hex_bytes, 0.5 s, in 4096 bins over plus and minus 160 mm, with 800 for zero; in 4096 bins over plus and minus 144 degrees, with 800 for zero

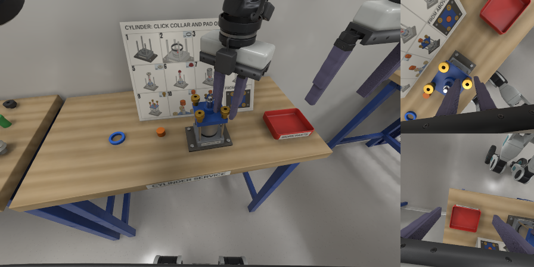R 316 228 306, 0 100 0, -98 0 -20, 128. L 64 283 312, -1 100 0, 82 0 -57, 34. Base. Head 0 50. Camera 425, 0 77 64, 100 0 0

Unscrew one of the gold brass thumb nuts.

8008008008008008000008007FB7FC7FE806B94BCA800800800800800
